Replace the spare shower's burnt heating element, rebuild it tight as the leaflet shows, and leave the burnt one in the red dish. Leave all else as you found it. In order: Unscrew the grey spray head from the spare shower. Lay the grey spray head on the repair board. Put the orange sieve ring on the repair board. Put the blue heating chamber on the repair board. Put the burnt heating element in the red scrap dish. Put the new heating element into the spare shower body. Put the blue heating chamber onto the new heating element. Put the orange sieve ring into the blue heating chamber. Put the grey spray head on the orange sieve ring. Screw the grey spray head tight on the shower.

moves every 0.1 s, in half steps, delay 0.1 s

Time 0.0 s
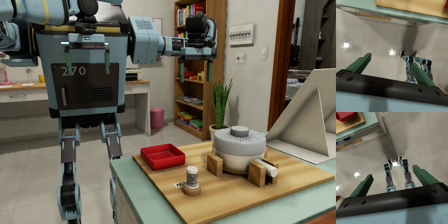C514 R437516457499600500406499467110e377470411 L533524488500600499406500467110e557491559

hold
B505499498
B517495493
B531490487
B543487483
B549485481
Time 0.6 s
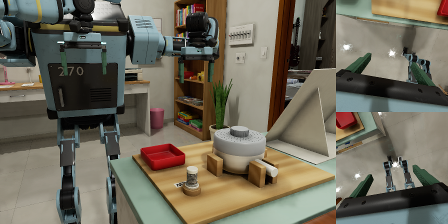C514 R436515447499600499405499469110e375470404 L532524476500600499405499469110e558491549

B547486481
B540488484
B527492489
B512496495
hold
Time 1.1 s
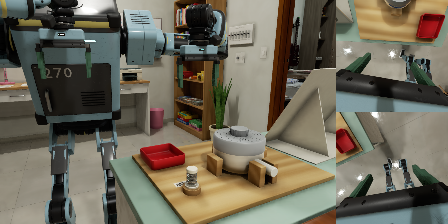C514 R432516422499600500403499475110e368470383 L529524445500600500403500475110e559491516

hold
hold
hold
hold
hold
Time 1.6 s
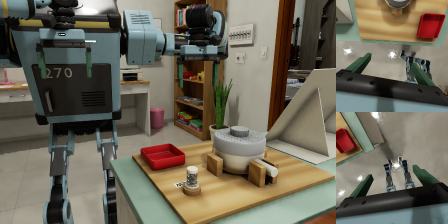C514 R432516424499600500403499475110e368470383 L529524447500600499403500475110e559491515

hold
L506500487500540500500
L514500471500578500460
L523500455500590500460
L529500442503592499460
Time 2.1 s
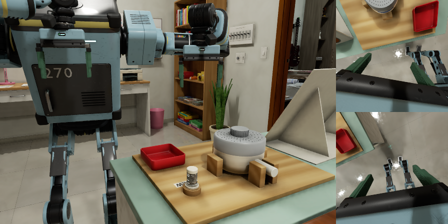C514 R432516424499600500403499475110e368470382 L531524442500600499401500513102e560488513

L532500434501592498468
L532500433500592500500
L532500434500592500500
L532498434500592500500e498464447
L532500434499592502500e496472446
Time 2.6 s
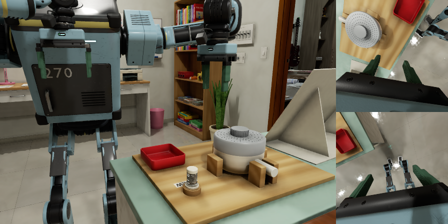C514 R432516424499600500403499475110e368470382 L540524424500600501447499585062e561473500

L532504434499592502500
L533516435498592499500
L532534434498592499500
L531544436500592500500
L529546442500592500500
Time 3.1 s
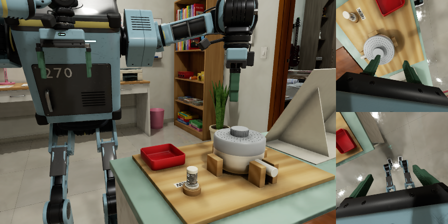C514 R432516424499600500403499475110e368470382 L548529406500600500532500595062e559466484

L522536457500592500500
L513522473498586499500e497514476
L506508487498552499500
hold
hold
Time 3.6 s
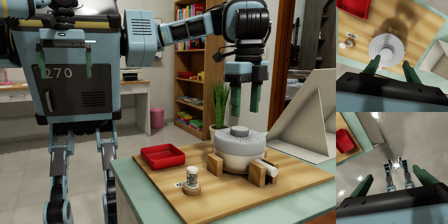C514 R432516424499600500403499475110e368470382 L552536397500600500584500555062e557468474

hold
L497500497499514502500
L493504496499528502500
L488520492499532502500
L487536489499532502500
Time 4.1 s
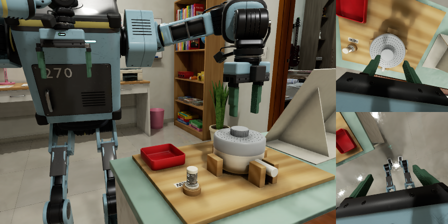C514 R432516424499600500403499475110e368470382 L551537396499600499591501542062e557468473

L489546490500530500500
L490546493498530499500
L493534496500532500500
L499520497500530500500
L501510498500518500500
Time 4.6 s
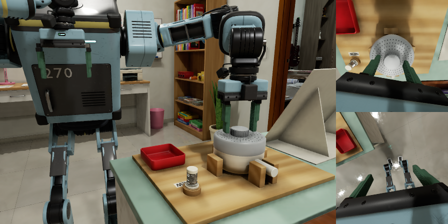C514 R432516424499600500403499475110e368470382 L548548394499600500599501513062e556471469

hold
hold
L500500500500500500460
L500500500500500500460
L500500500500500500460
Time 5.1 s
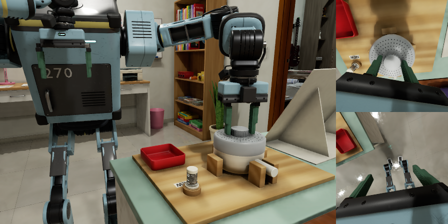C514 R432516424499600500403499475110e368470382 L548549394499600500600501508045e556471469

L500500500500500500490
L500500500500500500490
L500500500500500500490
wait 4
L500500500498454499500
L500500500498408499500
L500500500500392500500
L500500500500390500500e500500500
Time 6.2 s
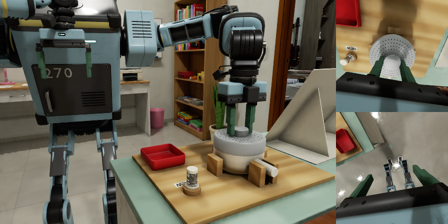C514 R432516424499600500403499475110e368470382 L548549394499600499591501540043e556471469

L500500500500392500500
L500500500500394500500
L500500500500392500500
L500500500500392500500
L500500500498394499500
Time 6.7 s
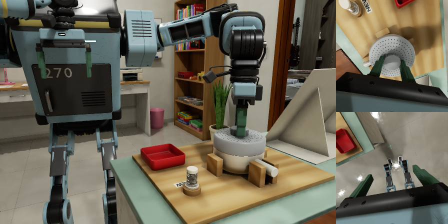C514 R432516424499600500403499475110e368470382 L548548394499600499511501599043e556469468

L500500500498394499500
L501500498500392500500
L501500498500392500500e499498497
L501500498498392499500
L501500498498394499500
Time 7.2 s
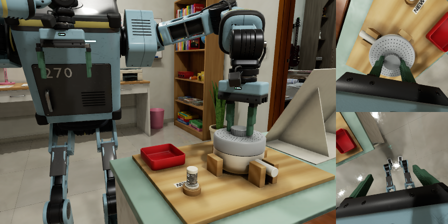C514 R432516424499600500403499475110e368470382 L548548394499600500421499561043e555467468

L501500498500394500500
L501500498500392500500
L501500498498392499500
L501500498498394499500
L501500498500394500500
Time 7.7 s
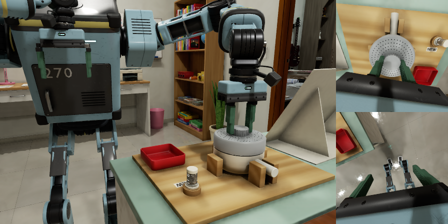C514 R432516424499600500403499475110e368470382 L548548394498600499404498473043e554464467

L501500498500392500500
L503500499500392500500
L503500499500394500500
L501500498500394500500
L500500500501392498500e495490496
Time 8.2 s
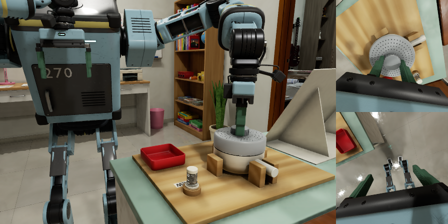C514 R432516424499600500403499475110e368470382 L548548394498600499473499404043e553461465

L500500500501394498500
L502500501500394500500
L502500501500392500500
L500500500500400500510
L500500500500438500500
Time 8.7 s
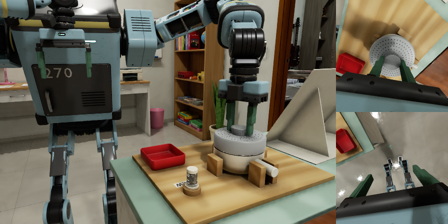C514 R432516424499600500403499475110e368470382 L548548394498600499569501427043e551457464

hold
hold
L500500500500508500500
L500500500500546500500
L500500500501588498500
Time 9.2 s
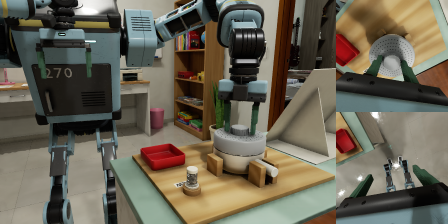C514 R432516424499600500403499475110e368470382 L548548394498600499590501456053e550456463

L500500500501606498500
L500500500500608500500
L500500500500608500500
L499502502500608500500
L500502500500608500500
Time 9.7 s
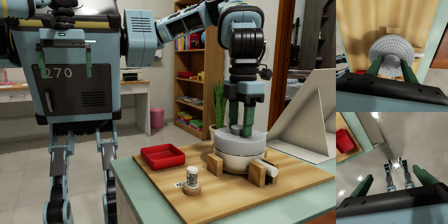C514 R432516424499600500403499475110e368470382 L548548394499600499516499401053e552460465

L500500500500608500500
L500500500500608500500
L500500500500608500500
L500500500501608498500
L500500500501608498500
